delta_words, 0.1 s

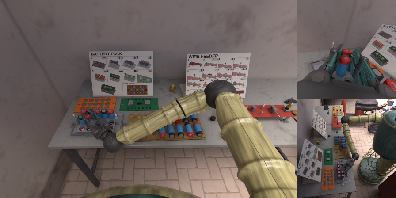R -318 572 475, -71 6 70, 70 0 72, 31. Base. Camera 663, 0 68 73, 100 0 0

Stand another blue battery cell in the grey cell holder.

R down 1 tipaway 0 open 15 B500500500
